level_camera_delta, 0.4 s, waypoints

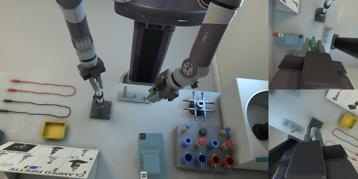R -95 792 441, 20 93 -32, -85 0 -53, 16. L 126 702 362, -43 90 3, 8 0 100, 29. Base. Camera 1809, 7 88 48, 100 -8 0

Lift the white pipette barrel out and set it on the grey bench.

R500498499500491500484 L500500500500500500471 B500500500
